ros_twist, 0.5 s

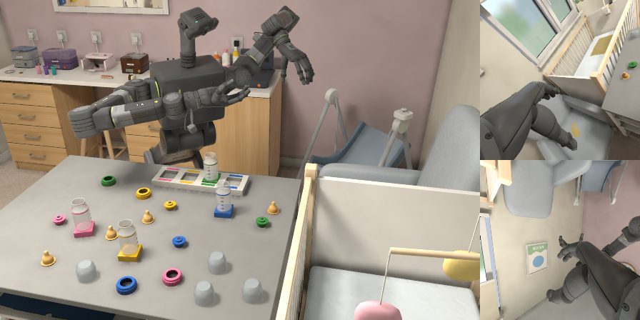R 482 22 388, 50 62 61, -33 78 -52, 71, tips 15 4 124, 24 90 125, 6 89 125, -10 41 66, -21 39 59. L 401 288 345, 17 4 -98, -96 -20 -17, 96, tips 15 12 123, 21 -106 124, 4 -106 125, -13 -107 122, -28 -104 102. Base. Camera 1711 -570 848, -79 38 -47, 44 90 -2

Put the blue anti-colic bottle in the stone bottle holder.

right_twist: {linear: {x: 0.246, y: -0.121, z: -0.106}, angular: {x: 0.63, y: 2.03, z: -0.85}}
right_gripper: {position: 0.071}
right_thumb: {thumb_x: 0.000, thumb_y: 0.000, thumb_z: 0.000}
right_index: {index_x: 0.000, index_y: 0.000, index_z: 0.000}
right_middle: {middle_x: 0.000, middle_y: 0.000, middle_z: 0.000}
right_ring: {ring_x: 0.000, ring_y: 0.000, ring_z: 0.000}
right_little: {little_x: 0.000, little_y: 0.000, little_z: 0.000}
left_twist: {linear: {x: 0.001, y: 0.000, z: 0.000}, angular: {x: 0.00, y: 0.00, z: 0.00}}
left_gripper: {position: 0.096}
left_thumb: {thumb_x: 0.000, thumb_y: 0.000, thumb_z: 0.000}
left_index: {index_x: 0.000, index_y: 0.000, index_z: 0.000}
left_middle: {middle_x: 0.000, middle_y: 0.000, middle_z: 0.000}
left_ring: {ring_x: 0.000, ring_y: 0.000, ring_z: 0.000}
left_little: {little_x: 0.000, little_y: 0.000, little_z: 0.000}
cmd_vel: {linear: {x: 0.000, y: 0.000}, angular: {z: 0.000}}
